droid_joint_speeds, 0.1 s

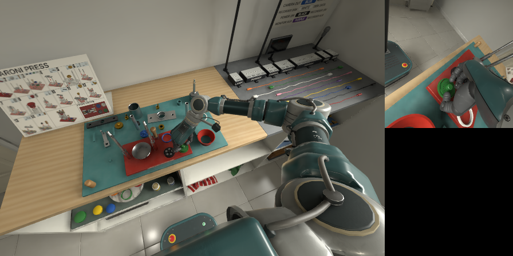R joints 56 51 -80 98 107 -62 -77, 423 -98 34, -1 6 -100, -34 94 6, 14, tips 17 26 106, 17 67 108, 6 43 73, -10 41 64, -22 39 58. Torso joints 729. Base. Camera 120 -29 639, 53 -20 -83, -36 -93 0

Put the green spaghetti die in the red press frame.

[0.05, 0.03, 0.03, 0.07, 0.01, -0.05, 0.08, 0.92, 0.004, 0.032, -0.008, 0.005, -0.028, -0.011, 0.000, 0.002, -0.024, 0.000, 0.001, -0.019, 0.003, 0.000, -0.019, 0.000, 0.000, 0.000, 0.00]
